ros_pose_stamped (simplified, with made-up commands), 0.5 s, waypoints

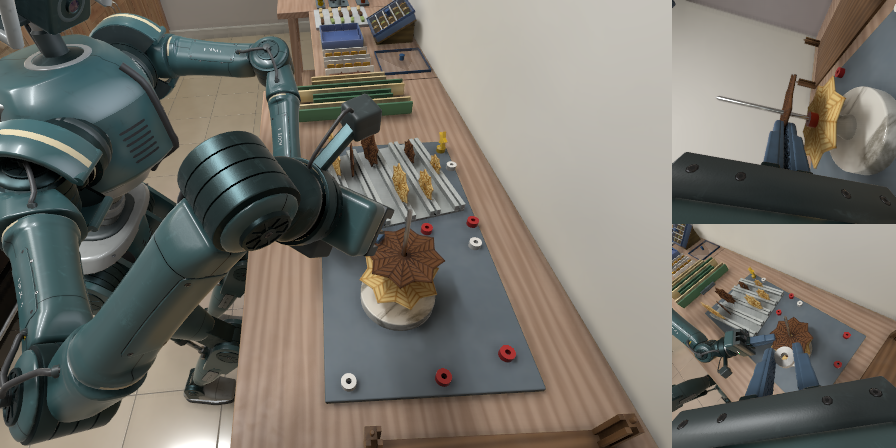R 508 -347 330, 46 55 -69, 77 -63 0, 23. L 542 -226 143, 76 -65 0, 0 -1 -100, 4. Base. Camera 472 -644 635, 0 68 -73, 100 -4 -4
right_pose: {position: {x: 0.5078, y: -0.3472, z: 0.3302}, orientation: {x: -0.832, y: -0.394, z: -0.354, w: 0.166}}
right_gripper: {position: 0.0234}
left_pose: {position: {x: 0.5422, y: -0.2262, z: 0.1428}, orientation: {x: -0.295, y: 0.641, z: -0.646, w: 0.292}}
left_gripper: {position: 0.0036}
base: {forward: 0.0000, left: 0.0000, turn_left: 0.000}

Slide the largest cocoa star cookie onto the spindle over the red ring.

right_pose: {position: {x: 0.5078, y: -0.3470, z: 0.3304}, orientation: {x: -0.832, y: -0.394, z: -0.354, w: 0.166}}
right_gripper: {position: 0.0207}
left_pose: {position: {x: 0.5421, y: -0.2262, z: 0.1075}, orientation: {x: -0.296, y: 0.641, z: -0.645, w: 0.292}}
left_gripper: {position: 0.0065}
base: {forward: -0.0001, left: -0.0002, turn_left: 0.000}
